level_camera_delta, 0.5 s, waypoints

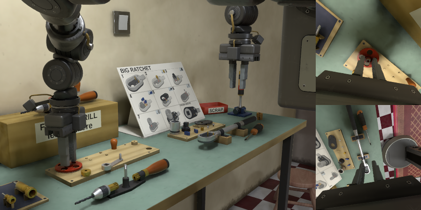R 241 144 999, 0 100 0, 75 0 -66, 22. L -217 293 765, 0 100 0, 25 0 97, 22. Camera 1033, 0 20 98, 100 0 0

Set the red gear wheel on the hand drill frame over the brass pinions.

R500500500 L500501500501500500478
